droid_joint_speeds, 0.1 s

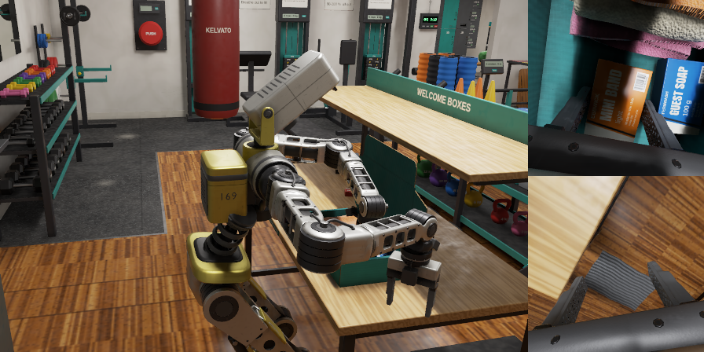R joints 83 97 -88 120 -92 86 -21, 305 -424 80, 0 0 -100, 70 -71 0, 80. L joints 88 -16 -105 79 92 -90 5, 325 -110 20, 0 24 -97, 100 -1 0, 66. Torso joints 315. Base. Camera -286 -1321 750, 23 91 -33, 97 -24 2

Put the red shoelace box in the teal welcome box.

[0.00, 0.01, 0.00, 0.00, 0.00, -0.01, -0.01, 0.27, 0.08, -0.12, 0.12, -0.14, 0.08, -0.12, -0.04, 0.40, 0.000, 0.000, 0.000, 0.00]
